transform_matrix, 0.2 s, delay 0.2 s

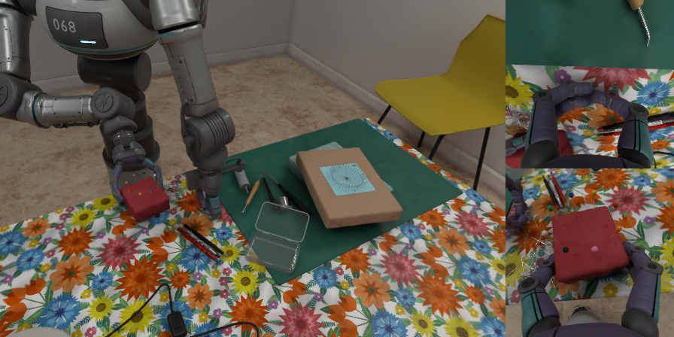R 306 176 17, 65 50 -57, 61 -79 1, 60, tips 0 -36 96, 8 36 98, -8 36 97. L 305 303 -2, 0 0 -100, 81 59 0, 0, tips 0 5 84, 8 -3 85, -8 -3 85. Camera 732 415 471, -76 -7 -64, -15 99 7
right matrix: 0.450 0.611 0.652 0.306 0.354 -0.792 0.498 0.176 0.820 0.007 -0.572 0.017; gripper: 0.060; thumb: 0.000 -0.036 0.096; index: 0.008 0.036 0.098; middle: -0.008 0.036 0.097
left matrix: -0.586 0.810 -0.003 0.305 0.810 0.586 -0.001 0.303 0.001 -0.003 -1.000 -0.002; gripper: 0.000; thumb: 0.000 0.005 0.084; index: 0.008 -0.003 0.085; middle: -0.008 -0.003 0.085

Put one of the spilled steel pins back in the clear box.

right matrix: 0.450 0.611 0.651 0.306 0.354 -0.791 0.499 0.176 0.820 0.006 -0.572 0.017; gripper: 0.046; thumb: 0.000 -0.031 0.096; index: 0.008 0.035 0.098; middle: -0.008 0.028 0.097
left matrix: -0.586 0.810 -0.003 0.305 0.810 0.586 -0.001 0.303 0.001 -0.003 -1.000 0.010; thumb: 0.000 0.002 0.082; index: 0.008 0.000 0.083; middle: -0.008 0.000 0.083
